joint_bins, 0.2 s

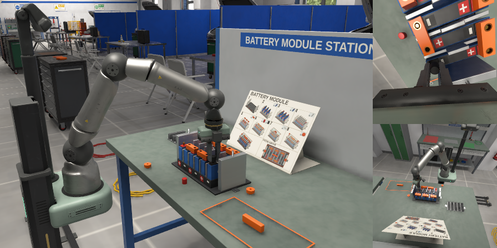R joints 48 24 12 91 -5 65 -109, 453 -331 125, 0 0 -100, 96 -27 0, 19. Torso joints 446. Base. Camera -237 -1271 634, 50 81 -31, 85 -53 -2

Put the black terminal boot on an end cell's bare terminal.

128 129 128 130 128 125 128 0 128 128 128 128
